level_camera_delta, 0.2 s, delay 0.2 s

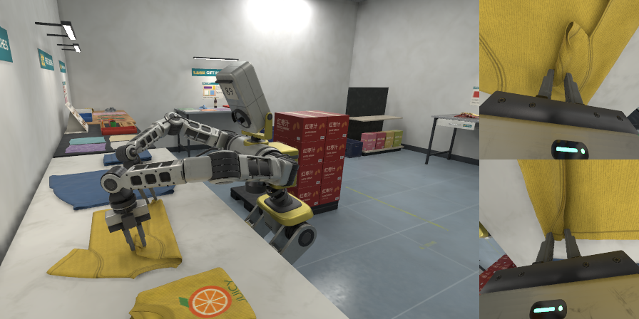R -349 463 1038, 32 94 14, -86 35 -38, 22. L -292 467 725, 17 98 7, 90 -19 40, 22. Base. Camera 1295, 0 27 96, 100 -1 0

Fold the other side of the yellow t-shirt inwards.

R482501492492500517500 L472501489495500511500 B500500500
